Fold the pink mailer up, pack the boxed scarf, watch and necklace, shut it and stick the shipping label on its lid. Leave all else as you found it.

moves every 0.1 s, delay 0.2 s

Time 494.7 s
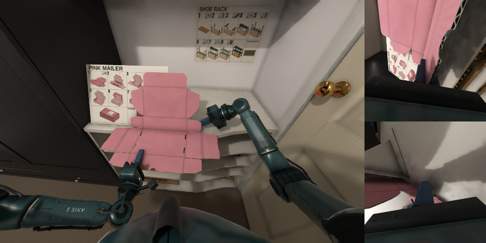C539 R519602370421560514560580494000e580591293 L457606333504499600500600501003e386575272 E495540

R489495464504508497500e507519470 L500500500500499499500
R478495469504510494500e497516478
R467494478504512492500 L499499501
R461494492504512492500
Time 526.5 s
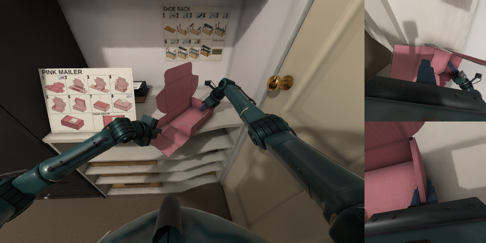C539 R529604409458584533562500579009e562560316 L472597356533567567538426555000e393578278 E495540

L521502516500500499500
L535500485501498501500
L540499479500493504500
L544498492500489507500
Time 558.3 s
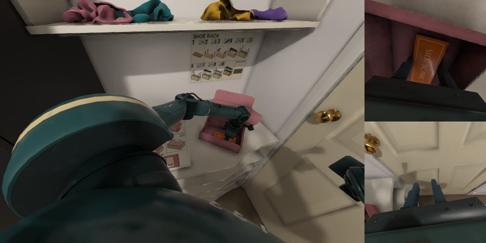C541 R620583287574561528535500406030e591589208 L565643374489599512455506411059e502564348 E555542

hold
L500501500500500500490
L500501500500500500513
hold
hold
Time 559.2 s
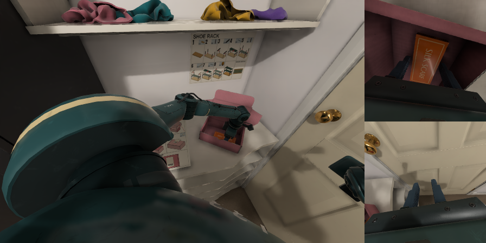C541 R620583287574561528535500406030e591589208 L565643374489599512455506411072e502564348 E555542

L481446500498497500500e471475518
L463458501495494500500
L448472503493492500500
L440484504491492500497
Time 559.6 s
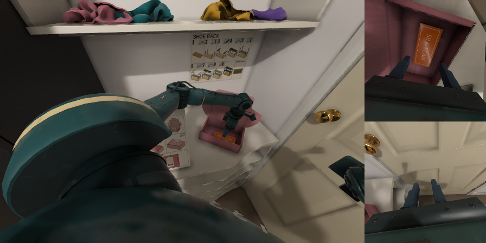C541 R620583287574561528535500407030e591589208 L559624374489599510457504410072e495556354 E555542

L437490509490492499500
L437493515490492499500
L438494521490492500500
L440494523491492501500
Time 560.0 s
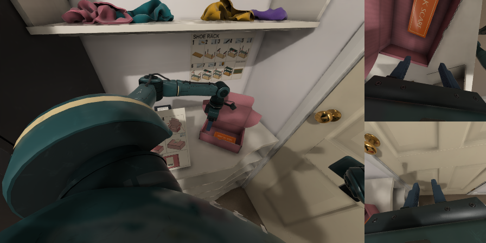C541 R620583287574561528535500407030e591589208 L534617377490599496469493405069e471551359 E555542

L441495526492492502500
L442496528494492503500
L443496529497492504500
L443496529499492505500
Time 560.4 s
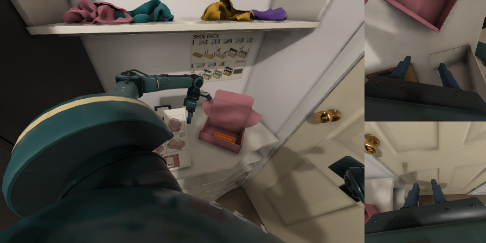C541 R620583287574561528535500407030e591589208 L508614388490598482481480404069e453547358 E555542

L443496529501492506500
L441497528503492507500
L440498524505492508500
L439499519507492509500
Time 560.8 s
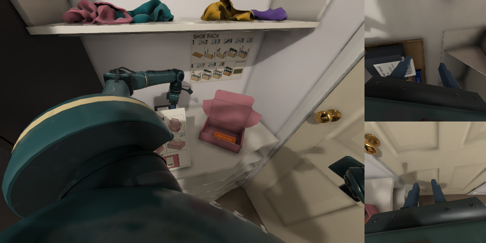C541 R620583287574561528535500407030e591589208 L482612401485597480494479402069e445545355 E555542

L438501509508492509500
L439504497508492509500
L441510485508492508500
L447517477507492507500e467482478
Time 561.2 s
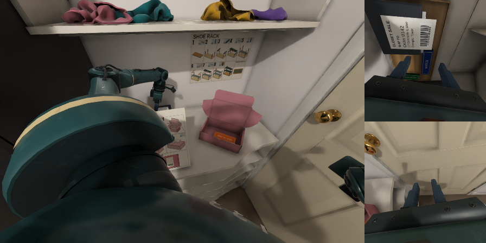C541 R620583287574561528535500407030e591589208 L455613407475596487508489401069e436541352 E555542

L458524477505493505500e477490484
L471527483503495503500
L484518492
L494506497
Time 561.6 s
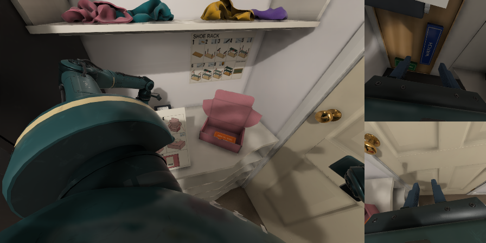C541 R620583287574561528535500407030e591589209 L434621398467594493520499402069e423534343 E555542

hold
hold
L501500500
hold
L501500500
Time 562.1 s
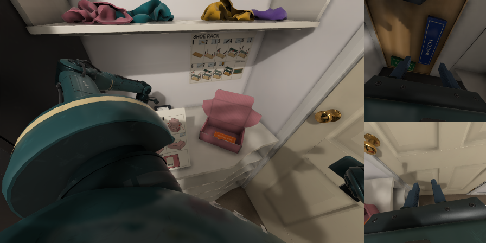C541 R620583287574561528535500406030e591589208 L432624397467594493521500402069e422534343 E555542

L502500500
hold
hold
hold
L499527500500499500500
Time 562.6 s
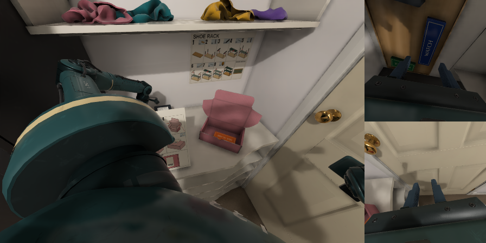C541 R620583287574561528535500406030e591589208 L432624397467594493521500402069e422534343 E555542

L499551500
L500546501
L500527501500500500495
L500511500
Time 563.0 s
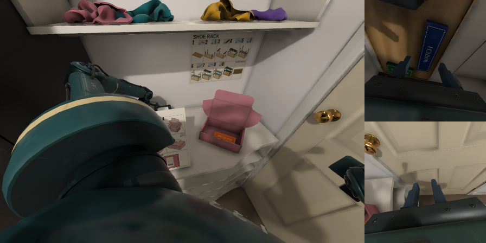C541 R620583287574561528535500406030e591589208 L432635397467594492522500402069e427537346 E555542

L500504500500500500495
L500501500
L500500500500500500495
hold
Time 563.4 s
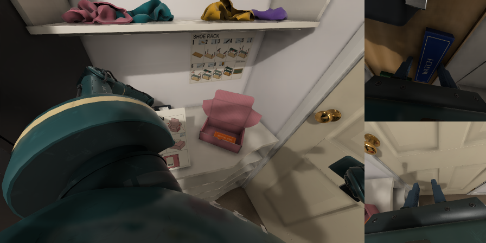C541 R620583287574561528535500406030e591589208 L432642397466594492522500402059e430541349 E555542

L500500500501500500495
hold
L500500500500500500495
hold
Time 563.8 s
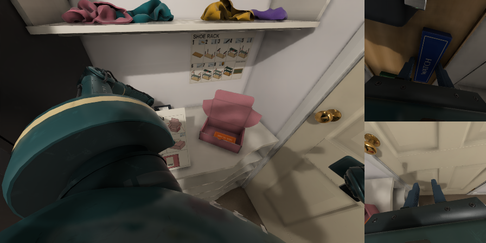C541 R620583287574561528535500406030e591589208 L432642397466594493522500402049e430541349 E555542

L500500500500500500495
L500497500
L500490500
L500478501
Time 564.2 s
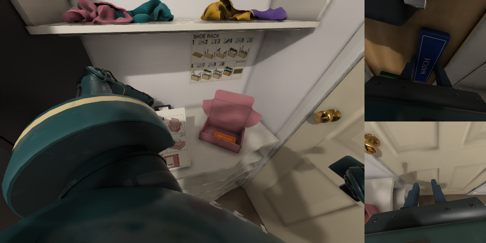C541 R620583287574561528535500406030e591589208 L432642397466594493522500402045e430541349 E555542

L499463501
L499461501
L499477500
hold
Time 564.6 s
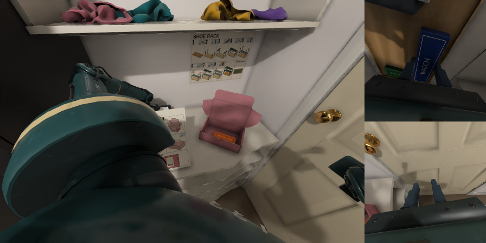C541 R620583287574561528535500406030e591589208 L432633397466594493522500402045e426537346 E555542

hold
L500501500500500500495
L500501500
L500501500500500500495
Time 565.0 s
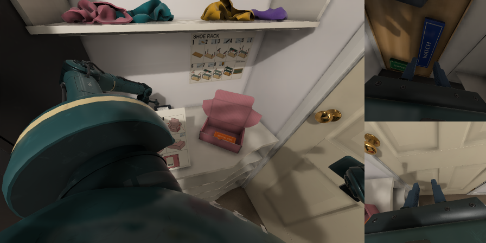C541 R620583287574561528535500406030e591589208 L432627397466594493522500402040e424535344 E555542

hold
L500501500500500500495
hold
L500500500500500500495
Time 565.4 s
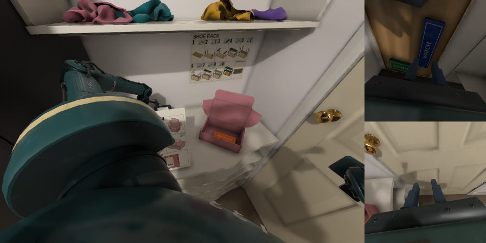C541 R620583287574561528535500406030e591589208 L432627397466594493522500402032e424535344 E555542

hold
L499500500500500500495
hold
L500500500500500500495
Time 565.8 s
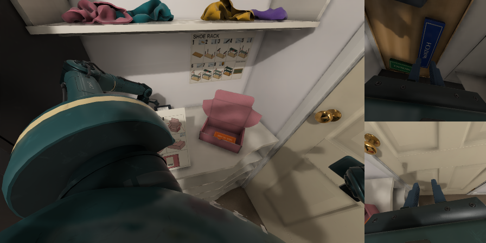C541 R620583287574561528535500406030e591589208 L432627397466594493522500402022e424535344 E555542

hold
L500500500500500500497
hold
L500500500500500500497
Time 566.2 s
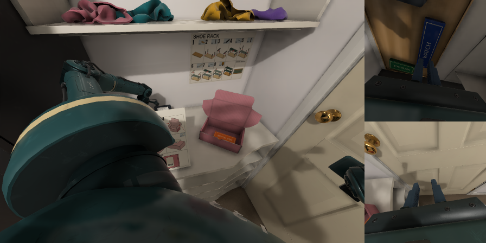C541 R620583287574561528535500406030e591589208 L431627397467594493522500402012e424535344 E555542

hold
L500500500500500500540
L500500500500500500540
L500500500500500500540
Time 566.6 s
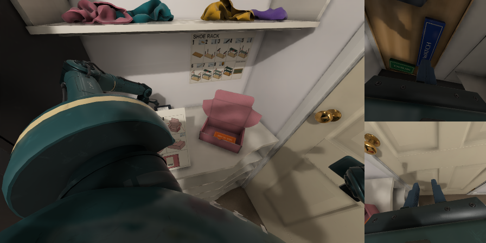C541 R620583287574561528535500406030e591589208 L431627397467594493522500402000e424535344 E555542

L500500500500500500540
L500500500500500500540
L500500500500500500540
hold
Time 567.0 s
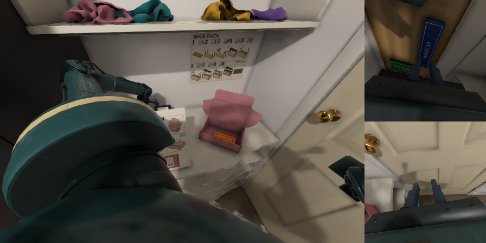C541 R620583287574561528535500406030e591589208 L431627397467594493522500402026e424535344 E555542

hold
hold
hold
L500505501
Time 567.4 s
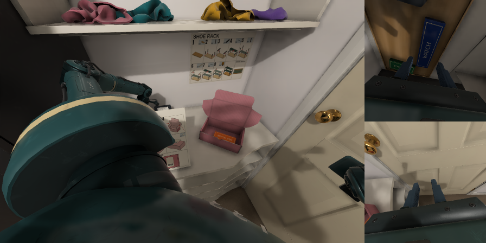C541 R620583287574561528535500406030e591589208 L431627397467594493522500402062e424535344 E555542

L500523501500499500500
L500538500
L500535500
L500521501
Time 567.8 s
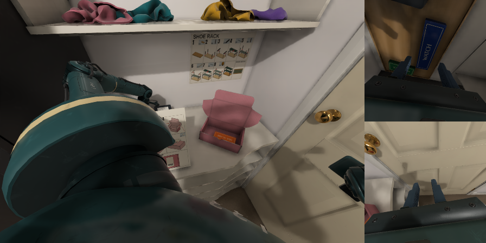C541 R620583287574561528535500406030e591589208 L431631398467594492523500403066e426536346 E555542

L500509500
hold
L500500500
L500500500500500500495
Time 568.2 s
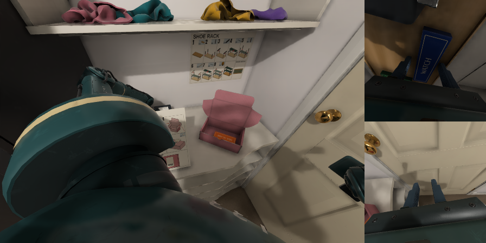C541 R620583287574561528535500406030e591589208 L431642398466594492523500403066e430541349 E555542

L500500500
L500500500500500500495
hold
L500500500500500500495
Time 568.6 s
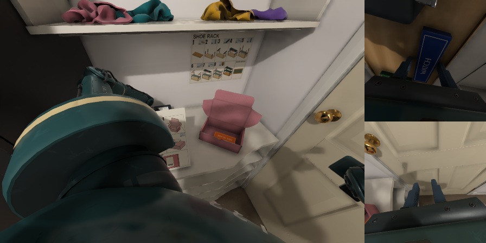C541 R620583287574561528535500406030e591589208 L431642397466594492523500403061e430541349 E555542

hold
L500500500500500500495
hold
L500500500500500500495
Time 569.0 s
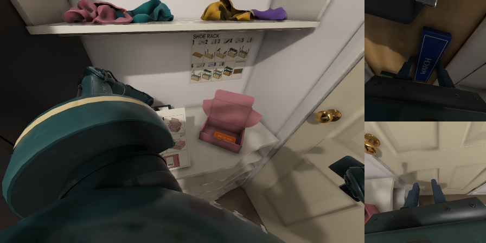C541 R620583287574561528535500406030e591589208 L431642397466594492523500403053e430541349 E555542

hold
L500500500500500500495
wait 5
L500499500
hold
hold
L500498500
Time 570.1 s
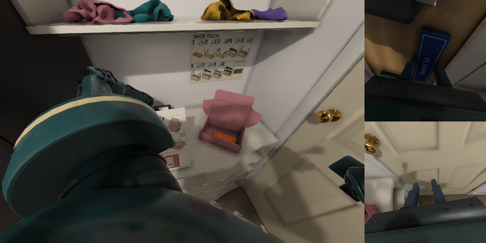C541 R620583287574561528535500406030e591589208 L431642397466594492523500403045e430541349 E555542

L500492500
L499483500
L499468500
L498458500
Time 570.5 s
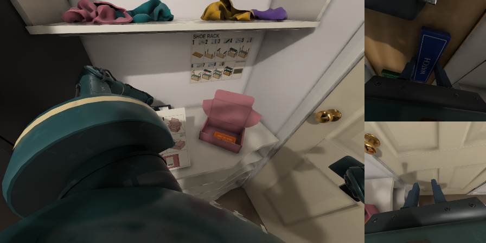C541 R620583287574561528535500406030e591589208 L431640397467594492523500403045e430540348 E555542

L498471499
L499490499
hold
hold
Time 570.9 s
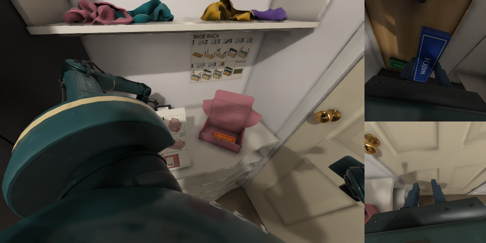C541 R620583287574561528535500406030e591589209 L431627397467594492523500403045e424534344 E555542

L508475505497504500500
L519453509493508499500
L536459505490509498500
L552478498488509498500
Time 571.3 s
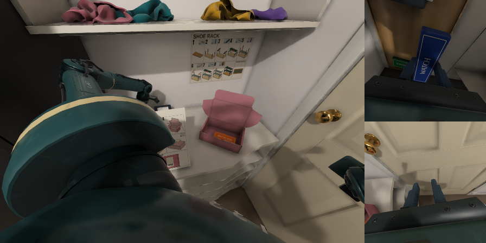C541 R620583287574561528535500406030e591589208 L433620399466594491519497402045e423534344 E555542

L561492491487509498500
L563498486487509497500
L563502484489509497500
L562504483491509497500e532511515
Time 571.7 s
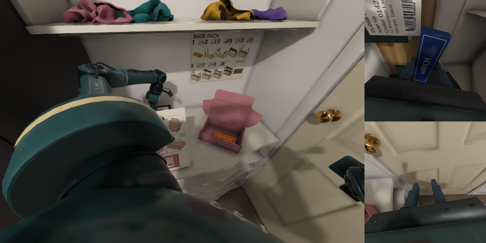C541 R620583287574561528535500406030e591589208 L456611397468592478505479402045e430538349 E555542

L562504482493509496500
L562503482496509496500
L562505482500509497500
L562505484503508497500
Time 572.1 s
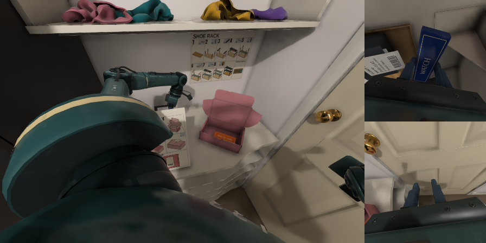C541 R620583287574561528535500406030e591589208 L483612389469591472490467406045e445544355 E555542

L563504484506508497500
L563503484509509498500
L563502485511509499500
L563501487513509499500
